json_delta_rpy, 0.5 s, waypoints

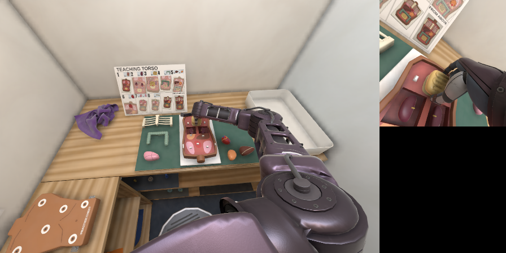R 575 -277 73, 0 0 -100, 87 -49 0, 36, tips 13 6 105, 13 72 106, 6 37 56, -8 34 51, -18 34 46. Base. Camera 120 -33 676, 56 -24 -79, -40 -91 0

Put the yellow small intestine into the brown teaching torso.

{"arm": {"position": {"x": 0.7, "y": -0.1, "z": -5.0}, "rotation": {"roll": 0.3, "pitch": -0.2, "yaw": 0.2}, "grip": 0.26, "thumb": {"thumb_x": 0.0, "thumb_y": 5.3, "thumb_z": 0.0}, "index": {"index_x": 0.3, "index_y": -5.9, "index_z": -0.1}, "middle": {"middle_x": 0.0, "middle_y": 0.0, "middle_z": -0.1}, "ring": {"ring_x": -0.2, "ring_y": -0.3, "ring_z": 0.2}, "little": {"little_x": 0.0, "little_y": -0.5, "little_z": 0.4}}, "base": {"forward": 0.1, "left": 0.0, "turn_left": 0.0}}
